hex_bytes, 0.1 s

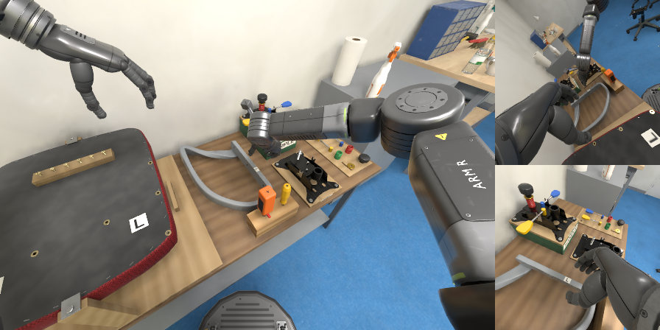R 42 503 516, -38 90 23, 81 20 55, 52, tips 15 13 124, 21 81 125, 4 81 125, -12 81 122, -27 83 109. L -243 211 343, 0 100 0, -90 0 -44, 74, tips 15 -2 124, 21 -91 125, 4 -92 125, -12 -93 122, -28 -94 108. Base. Head 0 48. Camera 717, 0 75 66, 100 0 0

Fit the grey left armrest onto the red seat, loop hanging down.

7F68499058008008007488008008008008008008008008008008008008008008008477F58228087F78B5397800800800800800800800800800800800800800800800800800800800800
